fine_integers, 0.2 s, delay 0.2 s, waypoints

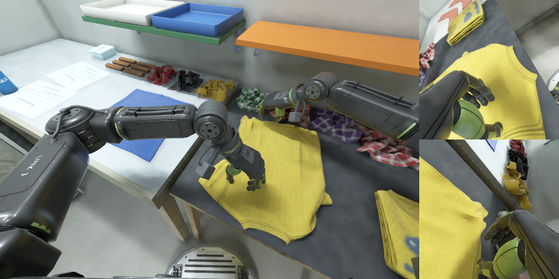R 594 -230 45, 23 -16 -96, 58 82 0, 32, tips 15 24 124, 21 71 125, 4 71 125, -13 72 122, -27 74 109. L 309 -87 49, 1 5 -100, 27 96 5, 36, tips 15 -19 125, 21 -70 125, 4 -70 125, -13 -71 122, -28 -73 110. Base. Camera 101 -1 472, 66 1 -75, 2 -100 0
59367,-22999,4463,8671,27281,-1256,3204,1519,2376,12408,2090,7086,12518,386,7073,12524,-1268,7223,12161,-2736,7429,10913,30864,-8678,4866,4228,31077,766,3607,1478,-1890,12452,2099,-6984,12548,400,-7009,12541,-1256,-7055,12177,-2759,-7269,10952,0,0,0

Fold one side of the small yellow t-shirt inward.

61435,-18705,4460,8157,27769,-711,3404,1520,2253,12403,2090,7186,12518,386,7190,12525,-1270,7159,12207,-2730,7412,10912,33705,-4235,4799,4128,31080,847,3009,1520,-2406,12422,2098,-6950,12517,400,-6917,12509,-1258,-7002,12179,-2747,-7216,10952,-3,-2,6
